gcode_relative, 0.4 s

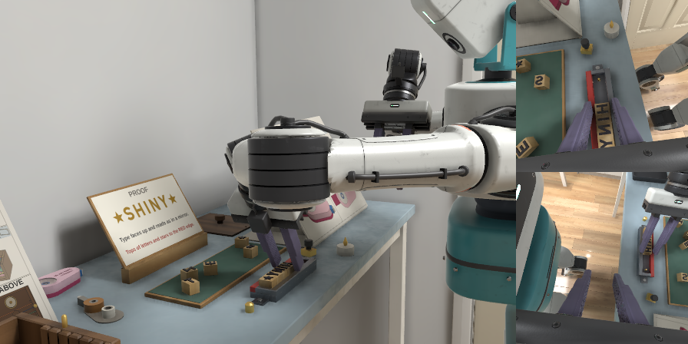R 260 -48 179, 4 50 -87, 100 -8 0, 40. L 421 79 41, -5 -51 -86, -100 8 0, 36. Base. Camera 65 996 391, 40 -90 -18, -91 -40 -3

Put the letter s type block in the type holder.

T2 G91 G1 X3.0 Y-1.9 Z23.6 A0.9 B0.5 C2.5 S35.7
